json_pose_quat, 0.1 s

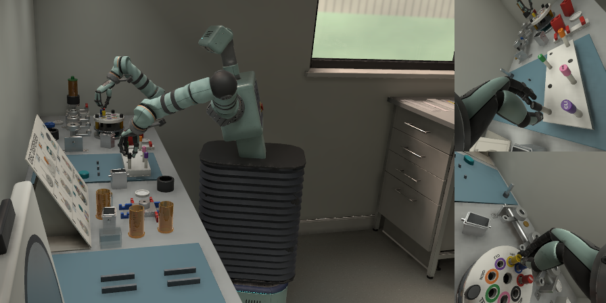R 663 -45 146, 0 0 -100, 77 64 0, 0, tips 13 33 104, 18 46 105, 4 45 104. L 428 397 93, 0 0 -100, -87 50 0, 25, tips 13 -21 104, 21 -58 105, 5 -58 105. Base. Camera -25 2100 713, 6 -95 -32, -99 -8 6
{"right": {"position": [0.663, -0.045, 0.146], "rotation": [0.000, 0.422, 0.907, 0.001], "gripper": 0.000, "thumb": [0.013, 0.033, 0.104], "index": [0.018, 0.046, 0.105], "middle": [0.004, 0.045, 0.104]}, "left": {"position": [0.428, 0.397, 0.093], "rotation": [0.002, 0.500, -0.866, -0.001], "gripper": 0.025, "thumb": [0.013, -0.021, 0.104], "index": [0.021, -0.058, 0.105], "middle": [0.005, -0.058, 0.105]}, "base": [0.000, 0.000, 0.000]}

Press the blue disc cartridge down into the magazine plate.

{"right": {"position": [0.671, -0.053, 0.141], "rotation": [0.000, 0.423, 0.906, 0.001], "gripper": 0.020, "thumb": [0.012, 0.023, 0.104], "index": [0.019, 0.057, 0.105], "middle": [0.006, 0.056, 0.105]}, "left": {"position": [0.428, 0.397, 0.092], "thumb": [0.013, -0.020, 0.104], "index": [0.020, -0.058, 0.105]}}
